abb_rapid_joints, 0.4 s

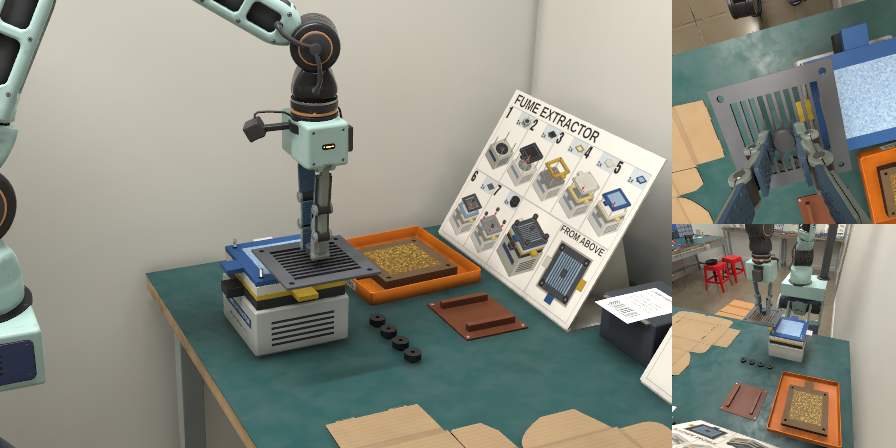R joints -21 21 -35 104 14 59 -20, 486 -60 196, 1 0 -100, -1 100 0, 25. Torso joints 326. Base. Camera -48 -1366 806, 37 85 -38, 92 -39 1
MoveAbsJ [-20.8,21.0,-34.9,103.9,14.1,59.1,-20.4], vmax, fine, tool0;
g_MoveTo 24.5;
Set_torso [325.5];
Set_base [0.0,0.0,0.0];

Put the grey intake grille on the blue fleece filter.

MoveAbsJ [-32.5,19.9,-34.4,104.7,13.5,59.2,-8.1], vmax, fine, tool0;
g_MoveTo 11.9;
Set_base [-0.1,-0.1,0.0];
